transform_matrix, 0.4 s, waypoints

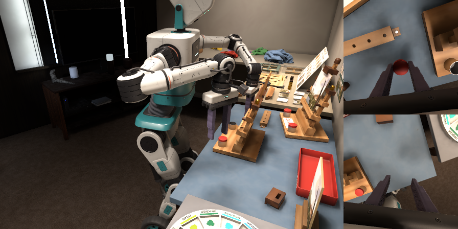R 306 -400 208, 0 0 -100, -66 -75 0, 56. L 437 154 53, 0 0 -100, -36 -93 0, 40. Base. Camera 353 -1219 669, -24 87 -43, 97 26 -1
right matrix: 0.748 -0.664 0.003 0.306 -0.664 -0.748 0.002 -0.400 0.001 -0.003 -1.000 0.208; gripper: 0.056
left matrix: 0.932 -0.364 0.003 0.437 -0.364 -0.932 0.001 0.154 0.002 -0.002 -1.000 0.053; gripper: 0.040
base: 0.000 0.000 0.000

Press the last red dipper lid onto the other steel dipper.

right matrix: 0.746 -0.666 -0.003 0.306 -0.666 -0.746 0.005 -0.400 -0.006 -0.002 -1.000 0.207
left matrix: 0.960 -0.280 -0.004 0.393 -0.280 -0.960 0.000 0.082 -0.004 0.001 -1.000 0.098; gripper: 0.031
